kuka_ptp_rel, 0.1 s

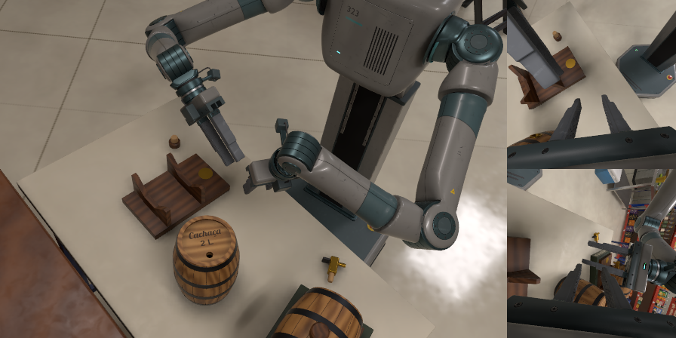R joints 44 45 -36 119 -88 68 -117, 552 -95 206, 14 81 -57, 7 57 82, 44. L joints 62 19 -56 104 -98 98 -49, 541 -22 144, -14 -39 -91, -84 54 -10, 46. Torso joints 751. Base. Camera 1166 328 1101, -54 -32 -78, -59 80 8

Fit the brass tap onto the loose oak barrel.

L: PTP_REL {A1 1.37, A2 2.94, A3 -2.00, A4 0.46, A5 2.12, A6 0.22, A7 -4.84}
L: GRIP(51.4)
